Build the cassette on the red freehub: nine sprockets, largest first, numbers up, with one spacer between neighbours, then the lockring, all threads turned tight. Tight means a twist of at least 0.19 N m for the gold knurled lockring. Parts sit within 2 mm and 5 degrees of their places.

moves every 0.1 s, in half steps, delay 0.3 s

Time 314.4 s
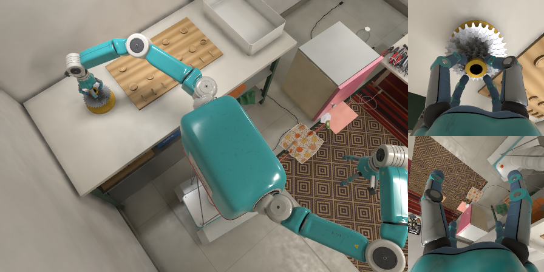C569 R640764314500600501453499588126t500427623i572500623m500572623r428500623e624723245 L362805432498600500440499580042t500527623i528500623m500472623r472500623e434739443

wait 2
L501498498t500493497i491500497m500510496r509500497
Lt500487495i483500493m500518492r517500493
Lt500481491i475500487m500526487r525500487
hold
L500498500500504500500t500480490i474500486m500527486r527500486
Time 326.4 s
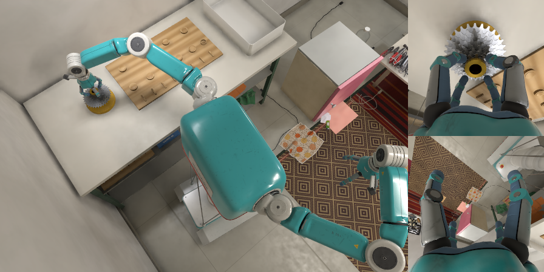C569 R640764314500600501453499588126t500427623i572500623m500572623r428500623e624723245 L362804432497600500433498574050t500531623i532500623m500468623r468500623e434739444

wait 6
Lt500495500i494500500m500505500r506500500
hold
Lt500495500i494500500m500505500r506500500
Lt500495500i496500500m500505500r504500500
Lt500497499i494500498m500506498r506500498
Lt500495498i490500496m500509496r509500496
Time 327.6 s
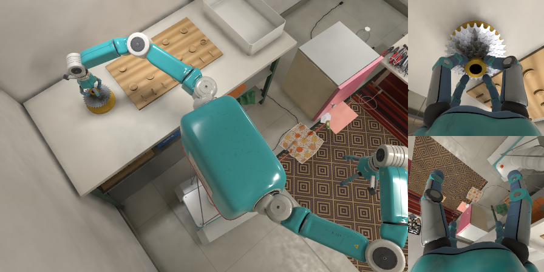C569 R640764314500600501453499588126t500427623i572500623m500572623r428500623e624723245 L362804432497600500433498574040t500527623i526500624m500473623r474500623e434739444

Lm500508497
Li492500497r508500497
hold
Lt500497499
hold
Lt500498500i495500499m500504499r504500499
Lt500499500i499500500m500501500r501500500
Lt500501500i501500500m500499500r499500500
Lt500503500i502500500m500498500r498500500
Lm500498500
hold
Lr499500500
Li502500500m500499500r498500500
L498500499t500501500
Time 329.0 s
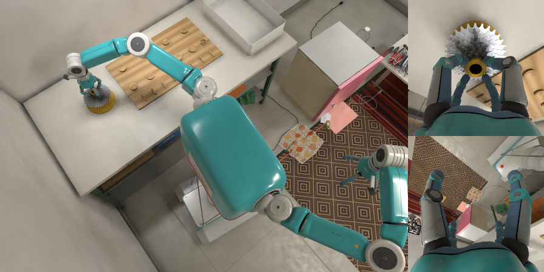C569 R640764314500600501453499588126t500427623i572500623m500572623r428500623e624723245 L362804432497600500433498574042t500527623i527500623m500472623r473500623e434739444

Lm500499500
L500500500r499500500
L500500500t500498500i497500500m500503500r503500500
Lt500496500i495500500m500505500r505500500
Lt500496500
Lt500499500i496500499m500504499r503500499
Lt500496498i492500496m500509496r508500496
Lt500498499i494500498m500506498r505500498
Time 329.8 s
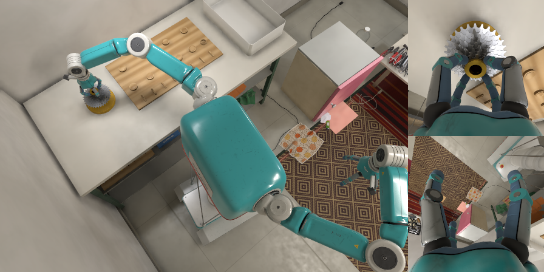C569 R640764314500600501453499588126t500427623i572500623m500572623r428500623e624723245 L362805432497600500433498574039t500526623i526500624m500473624r474500623e434739444

Li495500498m500506498r504500499
Lm500504499
L500498500
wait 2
Lt500496498i493500497m500507497r507500497
Li492500497m500508497r508500497
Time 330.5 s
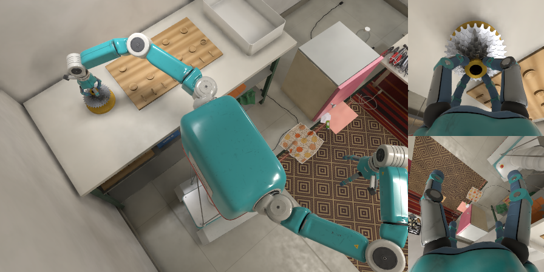C569 R640764314500600501453499588126t500427623i572500623m500572623r428500623e624723245 L362805432497600500433498574036t500525622i525500623m500475623r475500623e434739444

L500498500500504500500
L500498500500510500500
L500498500500512500500
L500498500500508500500t500495498i491500496m500509497r508500497
Lt500494498i489501496m500510496r510501496
Lt500493498i488501496m500511496r511501496
Lr511501496
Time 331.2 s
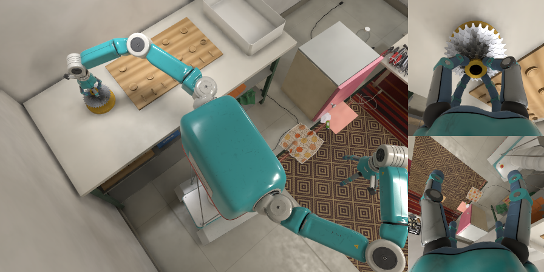C569 R640764314500600501453499588126t500427623i572500623m500572623r428500623e624723245 L362805432497600500438498579036t500524622i525500623m500475622r476500622e434739444

L500496500500504500500r511501496
L500496500500508500500i488501495r511501496
L500498500500510500500
hold
L500498500500504500500
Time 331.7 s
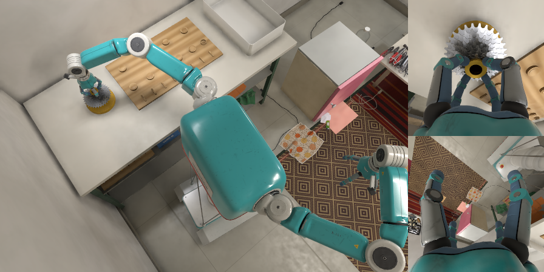C569 R640763314500600501453499588126t500427623i572500623m500572623r428500623e624723245 L362805432497600500441498580035t500524622i524500623m500476622r476500622e434739444

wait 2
Lt500496499i493501498m500507498r506501498
Lt500499500i499500500m500501500r501500500
Lt500501500i501500500m500499500r499500500
Lt500502500i502500500m500497500r498500500
Lt500504500i503500500m500496500r497500500
Li503500500r497500500
hold
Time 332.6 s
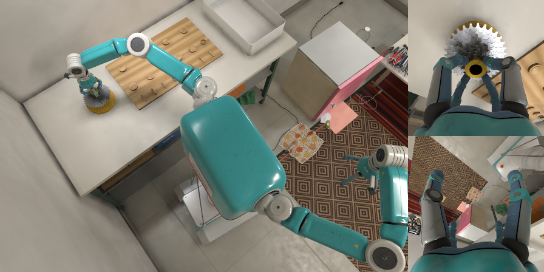C569 R640764314500600501453499588126t500427623i572500623m500572623r428500623e624723245 L362805432497600500442498582040t500526623i527500623m500473623r474500623e434739444

Li502500500r498500500
Lt500501500i502500500m500498500r498500500
Lt500502500r498500500
Lr498500500
Li501500500
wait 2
L500482500t500507500i507500500m500493500r493500500
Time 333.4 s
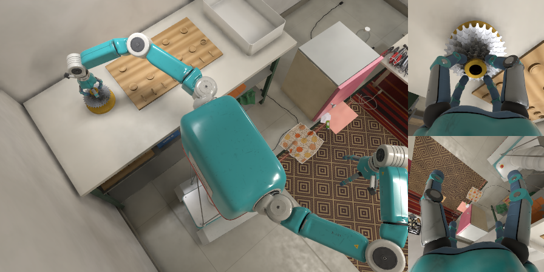C569 R640764314500600501453499588126t500427623i572500623m500572623r428500623e624723245 L362805432497600500443498582048t500531623i531500623m500469623r469500623e434739444

L501466498t500516500i516500500m500484500r484500500
L504450497t500519500i520500500m500480500r480500500
L511436496i515500500r485500500
L525420495
L540412491
L555414487
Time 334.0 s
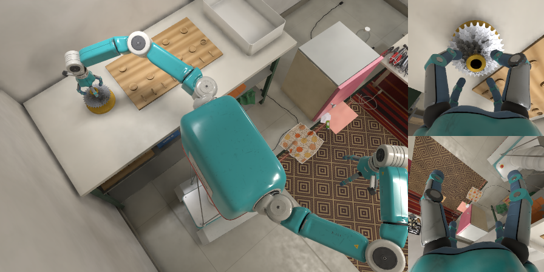C569 R640764314500600501453499588126t500427623i572500623m500572623r428500623e624723245 L363797432497600501443498582080t500547623i546500624m500454623r454500623e436736445

L569424483498500499500
L579436481
L584448479
L577462480
L563476485
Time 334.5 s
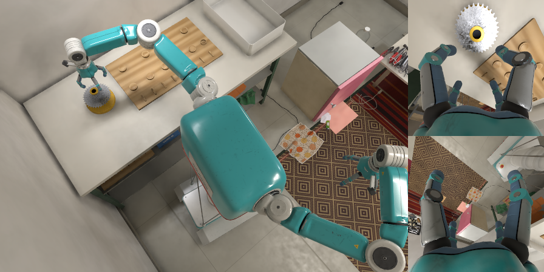C569 R640764314500600501453499588126t500427623i572500623m500572623r428500623e624723245 L377775428497600500443498582089t500551623i551500623m500448623r449500623e447732456

L546486487
L529490492
L513494496
hold
hold
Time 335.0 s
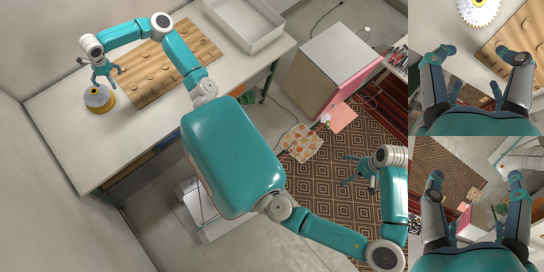C569 R640764314500600501453499588126t500427623i572500623m500572623r428500623e624723245 L395768424496600500443498582090t500551623i551500623m500448623r449500623e455734463

hold
hold
hold
L498500499
hold
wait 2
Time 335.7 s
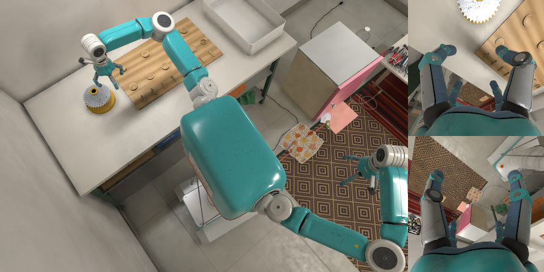C569 R640764314500600501453499588126t500427623i572500623m500572623r428500623e624723245 L396767424497600500443498582090t500551623i551500623m500448623r449500623e455734464

hold
hold
hold
hold
hold
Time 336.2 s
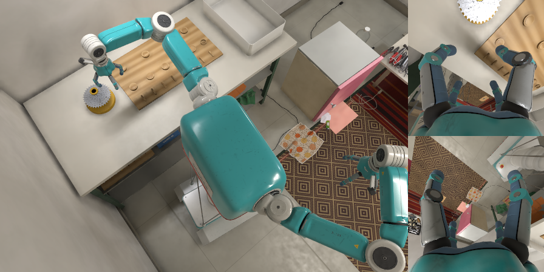C569 R640764314500600501453499588126t500427623i572500623m500572623r428500623e624723245 L396767424497600500443498582090t500551623i551500623m500448623r449500623e455734464

hold
hold
hold
hold
hold
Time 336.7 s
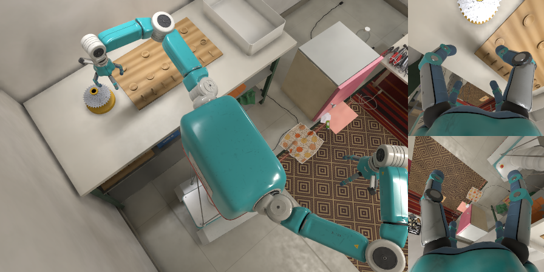C569 R640764314500600501453499588126t500427623i572500623m500572623r428500623e624723245 L396767424497600500443498582090t500551623i551500623m500448623r449500623e455734464

done
